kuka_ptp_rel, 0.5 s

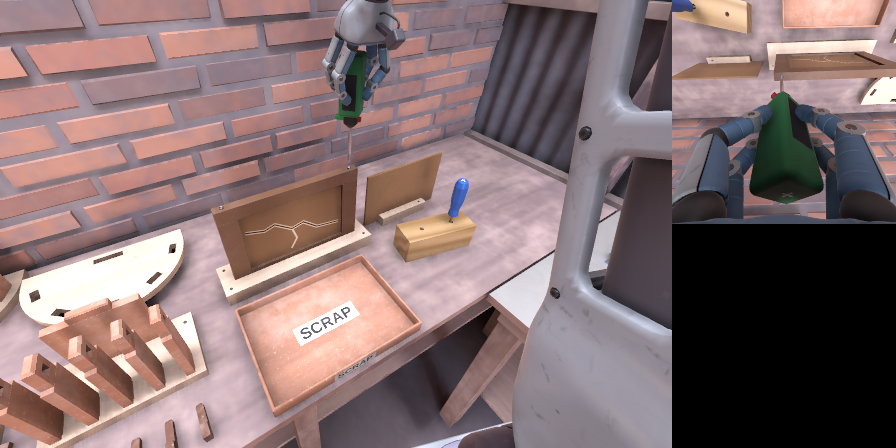R joints 0 15 88 7 63 -111, 859 22 397, 25 10 -96, -32 95 2, 24, tips 19 -19 146, 18 20 146, -18 17 146, -18 -17 145. Torso joints 422. Base. Head -12 41. Camera 289 173 581, 74 -16 -66, -21 -98 0

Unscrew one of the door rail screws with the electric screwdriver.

PTP_REL {A1 -0.02, A2 0.16, A3 1.06, A4 0.07, A5 -1.22, A6 -0.14}
GRIP(8.9)
SET_middle({middle_x 0.0, middle_y 0.0, middle_z 1.0})
SET_ring({ring_x 0.0, ring_y -1.0, ring_z 1.0})
